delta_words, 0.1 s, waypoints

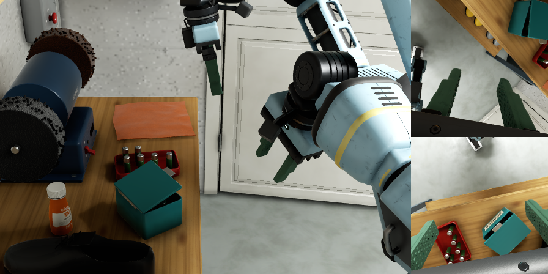R 26 460 1041, 20 98 -9, 4 -11 -99, 110. L 123 507 801, -26 91 31, -49 -40 78, 47. Camera 758, 1 50 87, 100 -2 0

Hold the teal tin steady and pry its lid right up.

R left 57 down 49 away 1 tipnear 2 cw 14 tipright 7 L left 28 down 42 away 42 tipaway 12 ccw 3 tipleft 9 close 46
